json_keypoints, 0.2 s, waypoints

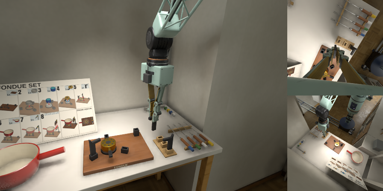R 1038 -71 866, 1 1 -100, -96 -29 -1, 9. Camera 462 223 1200, 87 -36 -34, -37 -93 3
{"arm": {"points": [1037.4, -71.8, 986.0, 1052.3, -67.0, 866.1, 1024.7, -75.3, 865.8]}}

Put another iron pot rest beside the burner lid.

{"arm": {"points": [1055.9, -13.1, 997.3, 1064.3, -7.4, 877.4, 1047.6, -18.6, 877.3]}}
